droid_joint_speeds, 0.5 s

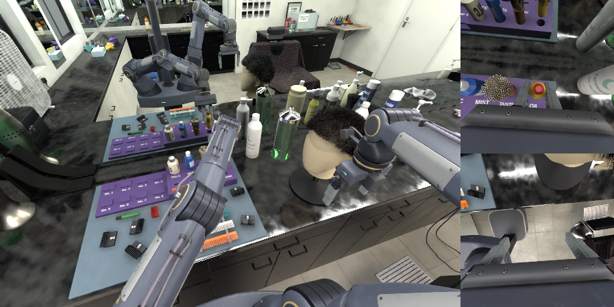R joints 2 -15 -21 107 -24 80 -20, 261 -420 244, 0 0 -100, 0 -100 0, 110. L joints -48 86 -56 26 21 59 34, 689 -173 130, 57 1 -82, 1 -100 0, 27. Torso joints 582. Base. Camera 52 -27 682, 71 -21 -67, -29 -96 0

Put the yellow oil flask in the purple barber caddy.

[0.00, 0.00, 0.00, 0.00, 0.00, 0.00, 0.00, 0.00, -0.02, 0.05, -0.07, 0.10, 0.13, -0.09, -0.04, 0.79, 0.000, 0.000, 0.000, 0.000]
